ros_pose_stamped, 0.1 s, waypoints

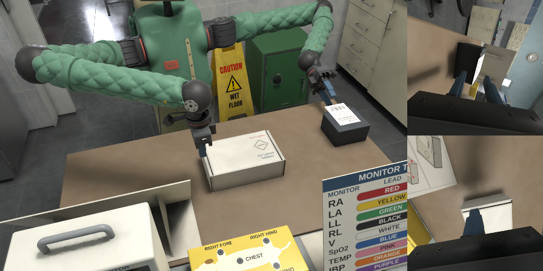R 799 -114 140, -1 0 -100, -99 12 1, 0. L 673 439 83, 96 -13 -25, 25 -3 97, 40. Base. Camera 1475 -290 832, -72 20 -67, 34 94 -8
right_pose: {position: {x: 0.7986, y: -0.1143, z: 0.1405}, orientation: {x: 0.663, y: -0.749, z: -0.003, w: 0.001}}
right_gripper: {position: 0.0000}
left_pose: {position: {x: 0.6728, y: 0.4394, z: 0.0830}, orientation: {x: 0.595, y: 0.523, z: 0.402, w: 0.460}}
left_gripper: {position: 0.0397}
base: {forward: 0.0000, left: 0.0000, turn_left: 0.000}

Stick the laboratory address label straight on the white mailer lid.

right_pose: {position: {x: 0.8005, y: -0.1140, z: 0.1389}, orientation: {x: 0.662, y: -0.749, z: -0.003, w: 0.001}}
left_pose: {position: {x: 0.6747, y: 0.4396, z: 0.0829}, orientation: {x: 0.599, y: 0.522, z: 0.399, w: 0.458}}
base: {forward: 0.0002, left: 0.0000, turn_left: -0.001}
